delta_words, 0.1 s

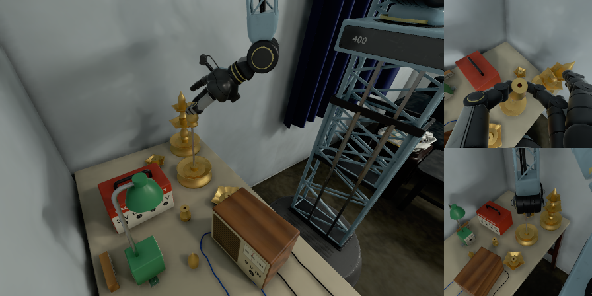R -84 329 655, -72 67 18, 18 -7 98, 14, tips 0 -18 175, 30 95 176, 0 20 178, -30 94 176. Camera 1415, 2 61 80, 100 -4 0

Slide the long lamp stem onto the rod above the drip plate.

R right 1 down 5 close 14t500511495i500500500m500482493r500500500
